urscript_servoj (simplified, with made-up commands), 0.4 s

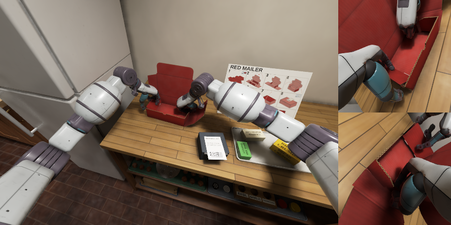R joints 79 38 -62 95 59 -71 -29, 773 -140 25, 20 -35 -91, 33 90 -28, 0, tips 24 44 132, 28 65 134, 9 55 78. L joints 70 28 -41 88 59 -77 -22, 806 98 60, 3 8 -100, -54 84 6, 44, tips 21 -14 153, 22 -103 154, 9 -54 92. Torso joints 486. Base. Head -2 44. Camera 192 -2 594, 71 -2 -70, -3 -100 0
right: servoj([1.3751, 0.6653, -1.0898, 1.6562, 1.0259, -1.2452, -0.5052])
right: rq_move(255)
right: set_thumb([0.024, 0.044, 0.132])
right: set_index([0.028, 0.065, 0.134])
right: set_middle([0.009, 0.055, 0.078])
left: servoj([1.2283, 0.4905, -0.7141, 1.5284, 1.0329, -1.3364, -0.3834])
left: rq_move(160)
left: set_thumb([0.021, -0.014, 0.153])
left: set_index([0.022, -0.103, 0.154])
left: set_middle([0.009, -0.054, 0.092])
set_torso([0.486])
set_base([0.000, 0.000, 0.0000])
set_head([-0.0287, 0.7763])

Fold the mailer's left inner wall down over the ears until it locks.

right: servoj([1.3741, 0.6617, -1.0978, 1.6468, 1.0194, -1.2470, -0.5113])
right: set_thumb([0.028, 0.059, 0.126])
right: set_index([0.031, 0.052, 0.127])
right: set_middle([0.009, 0.055, 0.079])
left: servoj([1.2548, 0.4745, -0.7219, 1.4751, 1.0822, -1.3461, -0.4911])
left: rq_move(178)
left: set_thumb([0.022, -0.020, 0.153])
left: set_index([0.022, -0.096, 0.154])
left: set_middle([0.009, -0.054, 0.090])
set_base([0.000, 0.000, 0.0002])
